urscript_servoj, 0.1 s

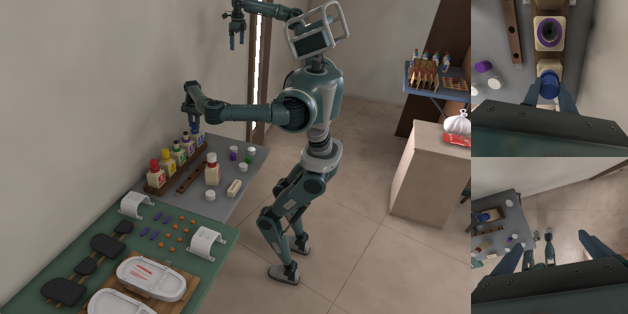R joints 141 27 -128 64 -46 102 -154, 505 -237 463, 0 0 -100, 0 -100 0, 110. L joints 87 23 -90 68 -93 88 -57, 569 139 146, 0 1 -100, 98 -20 0, 33. Torso joints 407. Base. Camera -225 1368 985, 34 -74 -58, -91 -42 1
servoj([2.4617, 0.4639, -2.2333, 1.1146, -0.8114, 1.7774, -2.6799]) # right
rq_move(0) # right
servoj([1.5125, 0.4083, -1.5650, 1.1876, -1.6207, 1.5420, -0.9959]) # left
rq_move(180) # left
set_torso([0.407])
set_base([0.000, 0.000, 0.0000])

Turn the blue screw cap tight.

servoj([1.5112, 0.4133, -1.5659, 1.1943, -1.6184, 1.5298, -1.4914]) # left
rq_move(255) # left
set_base([0.000, 0.000, -0.0002])
